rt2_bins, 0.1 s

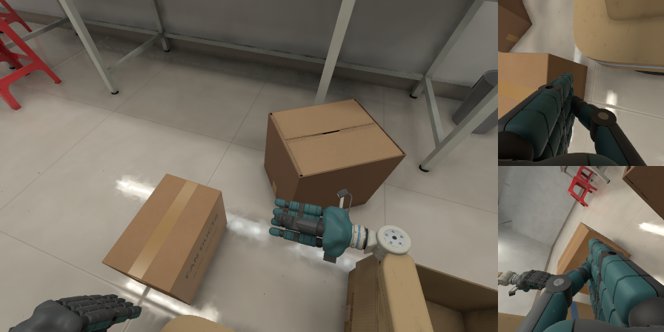R 536 30 307, 0 98 -18, 50 -16 -85, 0, tips 0 13 180, 43 25 197, 14 25 197, -14 25 197, -43 25 197. L 172 342 273, 42 -24 -88, -91 -12 -40, 0, tips 0 -13 180, 43 -25 197, 14 -25 197, -14 -25 197, -43 -25 197. Head 20 52. Camera 246 28 900, 58 21 -79, 34 -94 0

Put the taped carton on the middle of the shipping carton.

0 128 128 128 128 128 128 255 128 128 128 128 128 128 128 128 128 128 128 128 128 128 128 132 128 117 128 128 128 255 128 128 128 128 128 128 128 128 128 128 128 128 128 128 128 128 128
